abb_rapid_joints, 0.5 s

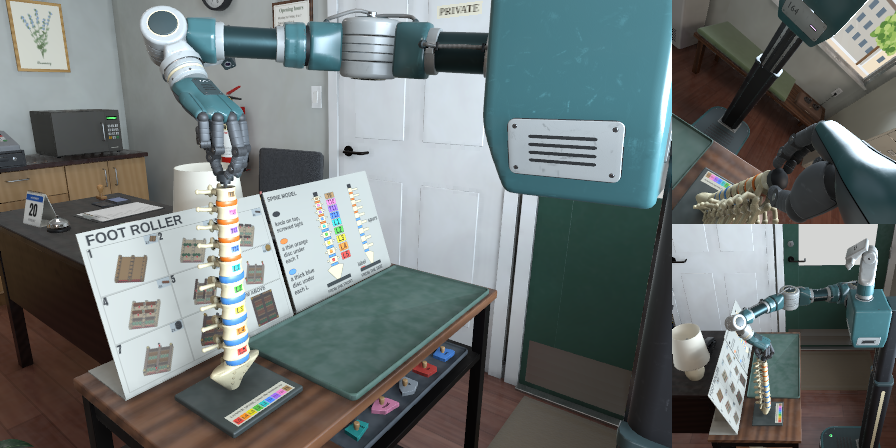R joints 94 -12 -91 38 125 -115 -123, 510 139 408, 0 1 -100, -100 0 0, 20, tips 15 29 124, 24 63 125, 6 65 125, -10 40 65, -21 39 59. Torso joints 823. Base. Camera -90 606 522, 61 -75 -27, -78 -63 -1
MoveAbsJ [94.5,-11.6,-90.6,37.8,124.5,-115.0,-123.3], vmax, fine, tool0;
g_MoveTo 20.3;
Set_thumb [15.1,28.9,124.1];
Set_index [23.8,63.2,125.3];
Set_middle [6.3,65.1,125.3];
Set_ring [-9.8,40.4,65.3];
Set_little [-21.1,39.2,58.9];
Set_torso [823.2];
Set_base [0.0,0.0,0.0];

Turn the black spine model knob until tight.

MoveAbsJ [94.0,-12.0,-90.7,36.8,124.2,-114.8,-123.6], vmax, fine, tool0;
g_MoveTo 4.7;
Set_thumb [16.2,38.2,122.0];
Set_index [22.6,57.0,124.4];
Set_middle [6.4,57.8,123.5];
Set_ring [-9.7,40.3,59.5];
Set_little [-20.0,39.9,54.6];
Set_base [0.1,0.0,0.0];
